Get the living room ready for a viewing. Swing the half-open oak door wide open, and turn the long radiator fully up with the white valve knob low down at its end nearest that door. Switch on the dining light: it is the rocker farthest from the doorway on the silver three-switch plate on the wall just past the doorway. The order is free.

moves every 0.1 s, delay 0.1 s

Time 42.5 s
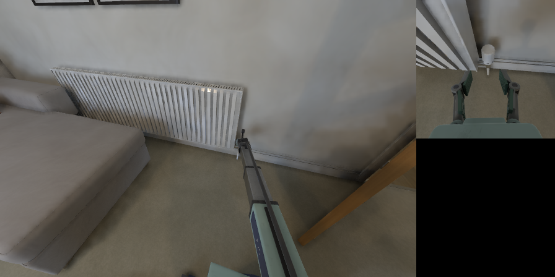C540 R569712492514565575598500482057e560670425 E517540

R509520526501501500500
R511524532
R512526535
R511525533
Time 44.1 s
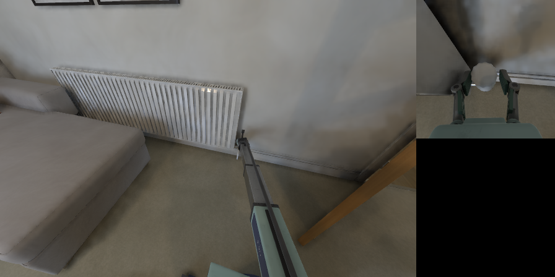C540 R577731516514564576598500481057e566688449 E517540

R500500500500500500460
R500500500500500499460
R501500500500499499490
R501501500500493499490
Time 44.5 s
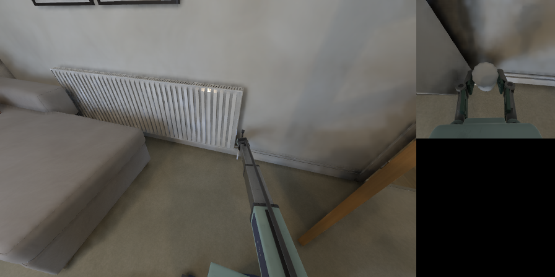C540 R576731516514564576598500482044e566688449 E517540

R501501500500486499490
R501501500500480499500
R502501500500478499500
R501501500500477499500
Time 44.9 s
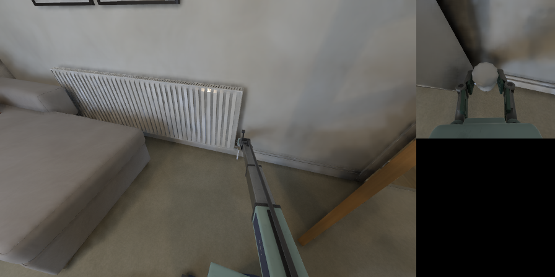C540 R576731516500564577600500500044e573688448 E517540

R501501500500477499500
R501501500500477499500
R501501500500477499500
R501501500499477499500
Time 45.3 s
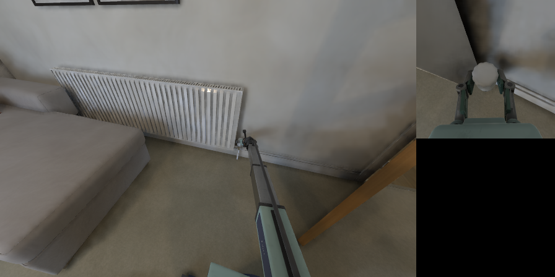C540 R576731516480563575597500526044e583688450 E517540

R501501500499477499500
R500501500500477499500
R501501500500477499500
R501501500500477499500
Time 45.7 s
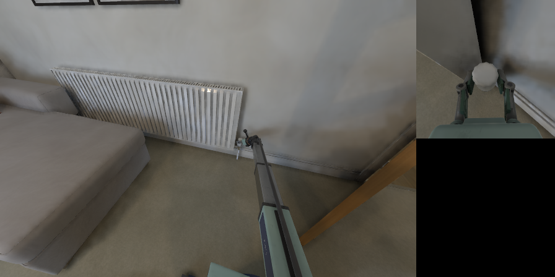C540 R576731516462564567587500550044e593688454 E517540

R500501500500478499500
R500501500500484499500
hold
hold
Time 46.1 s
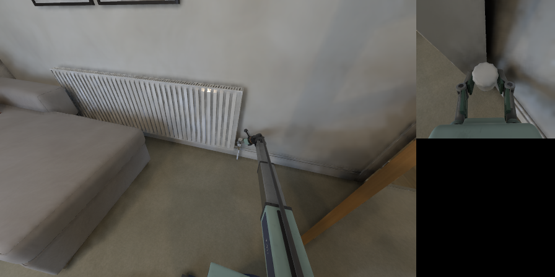C540 R576731516450564558576500565044e599688459 E517540

hold
hold
R500501499500498499513
hold
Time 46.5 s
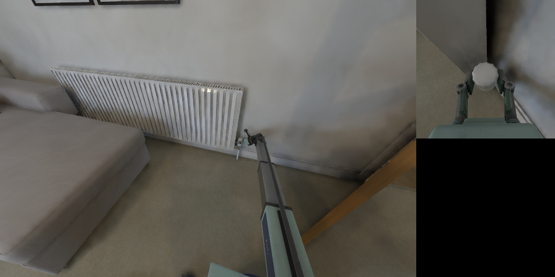C540 R576731516450564558576500565044e599688459 E517540

hold
hold
hold
hold
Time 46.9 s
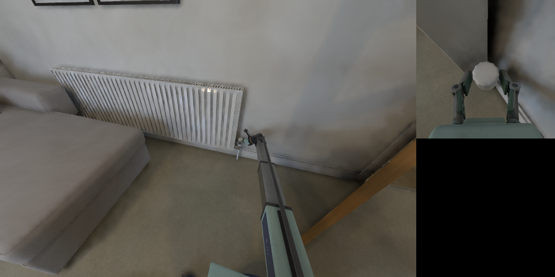C540 R576731515449564558575499566057e599688459 E517540

R500500501500503500500
R500500501500511500500
R500500500500517500500
R500500500500520500500
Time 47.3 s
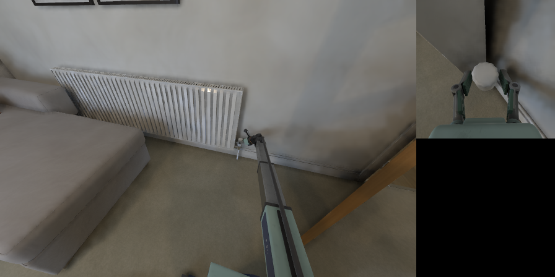C540 R576731516455564562581499559057e596688457 E517540

R501500500500521500500
R500500500500522500500
R500500500500522500500
R500500500500522500500
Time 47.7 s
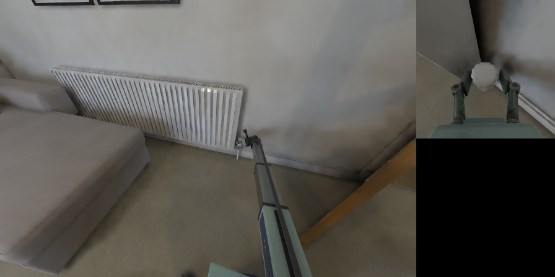C540 R576731516473564571593500536057e587688452 E517540

R500501500500522500500
R499500500501522500500
R500500500501522500500
R500500500501522500500
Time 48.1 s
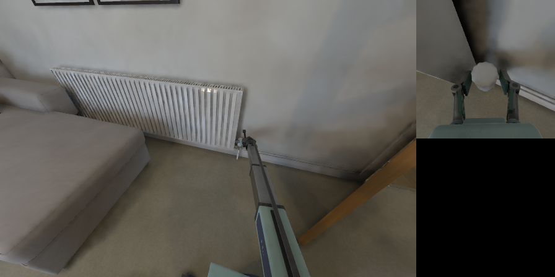C540 R577731516492564576599499510057e577688449 E517540

R499500500500521500500
R500500500500521500500
R500499500500518500500
hold
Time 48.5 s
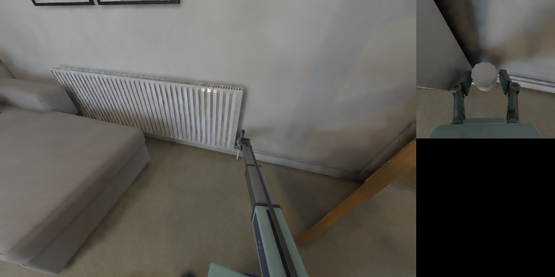C540 R576731516511564576599499486057e568688449 E517540

hold
R501500500500502500500
hold
hold
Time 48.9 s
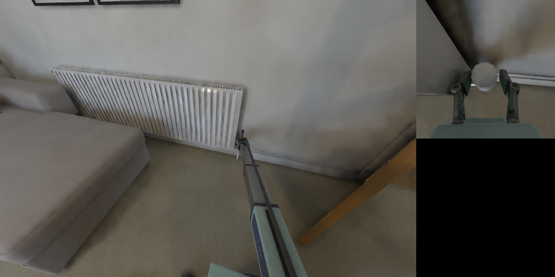C540 R576731516515564575598499481057e566688449 E517540

hold
R500500500500500500460
R500500500500500500460
R500500500500500500460
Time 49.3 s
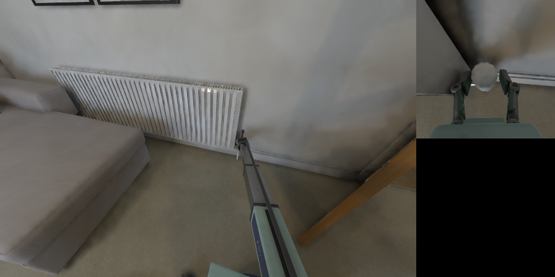C540 R576731516515564575598499481048e566688449 E517540

R500500500500500500460
R501500500500500500460
R501500500500500500490
R501501500500499500490
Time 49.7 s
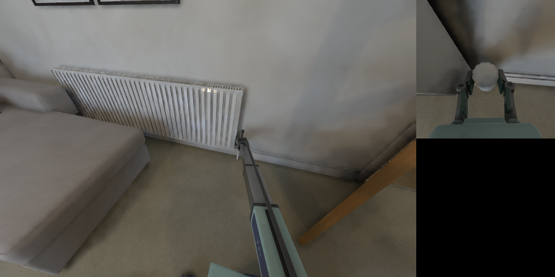C540 R576731516514564575598500482044e566688449 E517540

R501501500500493500490
R501501500500486500500
R501501500500480500500
R502501500500478500500
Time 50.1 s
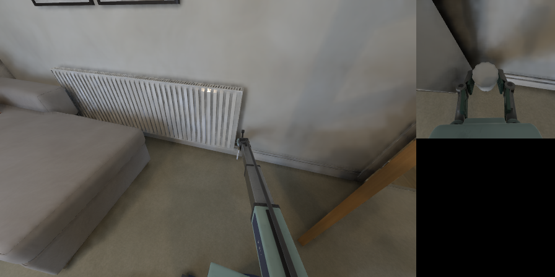C540 R576731516505564577600500494044e570688448 E517540

R502501500500477500500
R501501500500477500500
R501501500500477500500
R501501500500477500500
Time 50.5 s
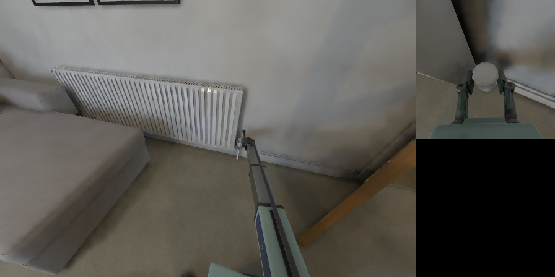C540 R576731516485564576598500520044e581688449 E517540

R501501500499477500500
R501501500499477500500
R501501500500477500500
R501501500500477500500
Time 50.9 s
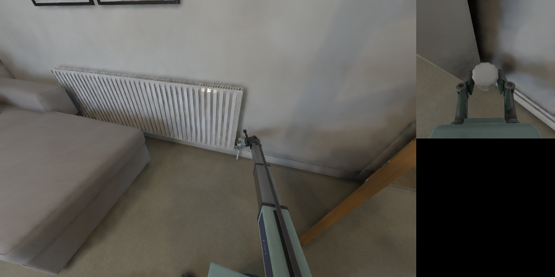C540 R576731516466564569590500544044e590688453 E517540

R501501500500477500500
R501501500500478500500
R501501500500484500500
hold
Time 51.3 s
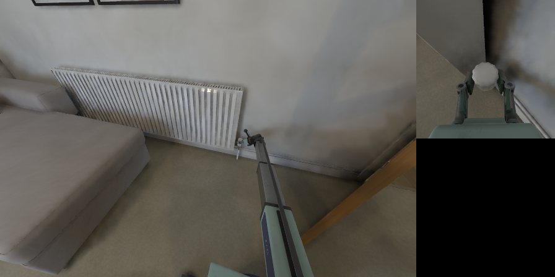C540 R576731516451563559577500564044e598688458 E517540

hold
hold
hold
R500501499500497499515
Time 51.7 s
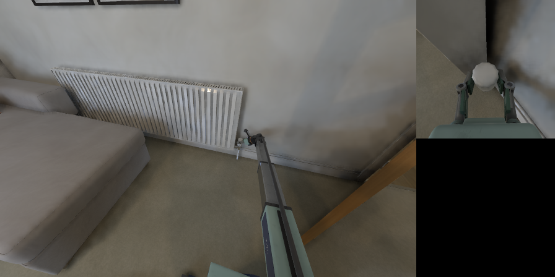C540 R576731516450563559576500565044e599688459 E517540

hold
hold
hold
hold
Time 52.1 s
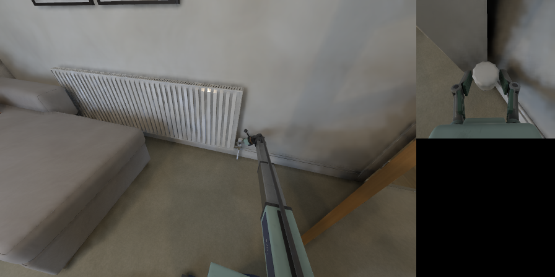C540 R576731515450564558575499566059e599688459 E517540

hold
R504496497
R509488490499501500500
R515479479499504500500
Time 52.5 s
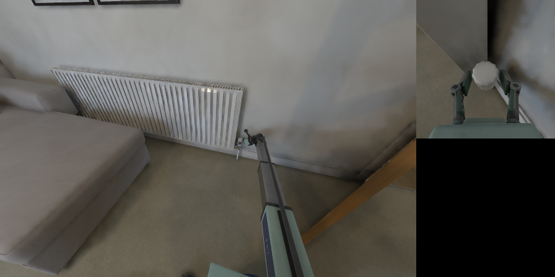C540 R578730514450564558575499566059e600687458 E517540

R519471469500507500500
R519466458500512500500
R517462447500519500500
R513460440500525500537
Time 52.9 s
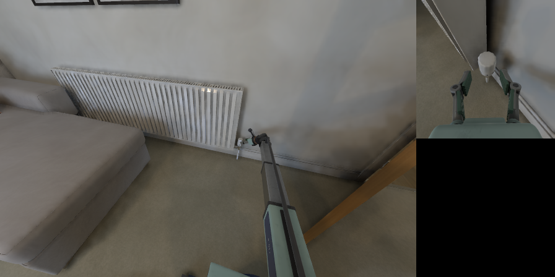C540 R584719501458564564583500556059e601677441 E517540

R511460436500528500500
R509464442501526500500
R508472453501521500500
R505481469501514500500
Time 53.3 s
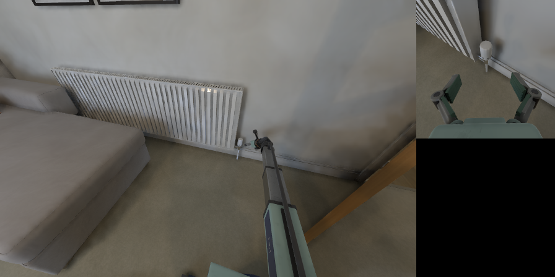C540 R587706481479564574596499528096e593665415 E517540

hold
R501496495500503500500
hold
R500500500
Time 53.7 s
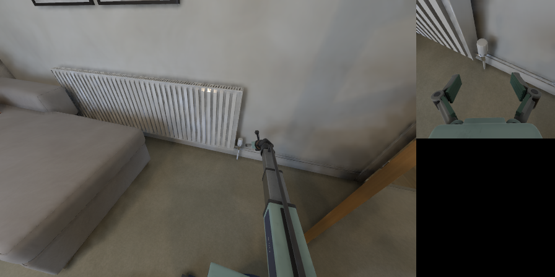C540 R588704477484564575598499521096e591662410 E517540

hold
hold
hold
hold
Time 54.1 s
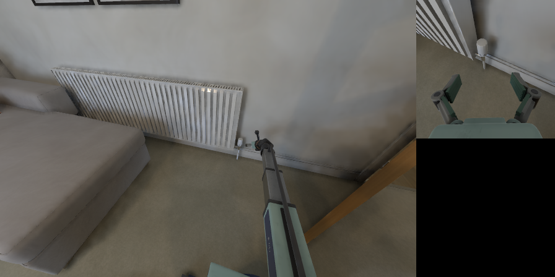C540 R588704477484564575598499521096e591662410 E517540

hold
hold
hold
hold
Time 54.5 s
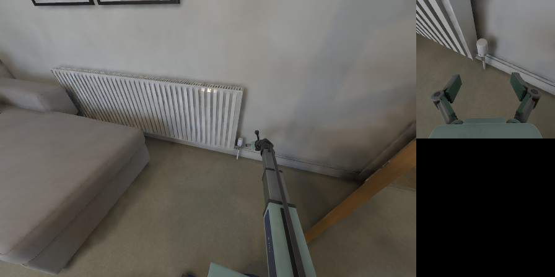C540 R588704477484564575598499521096e591663410 E517540

hold
hold
hold
hold
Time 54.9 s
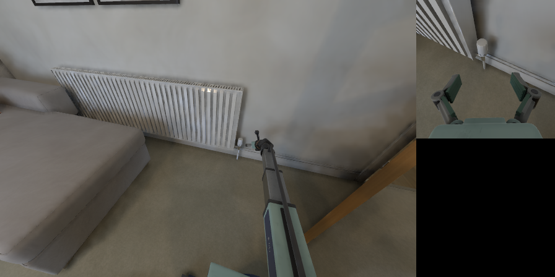C540 R588704477484564575598499521096e591663410 E517540

hold
hold
hold
hold
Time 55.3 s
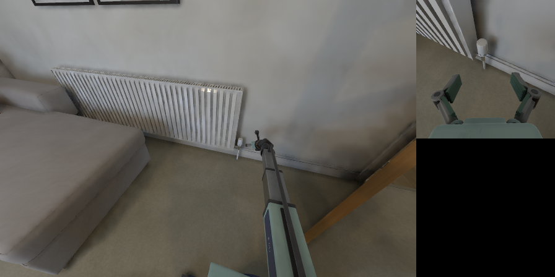C540 R588704477484564575598499521096e591663410 E517540

done
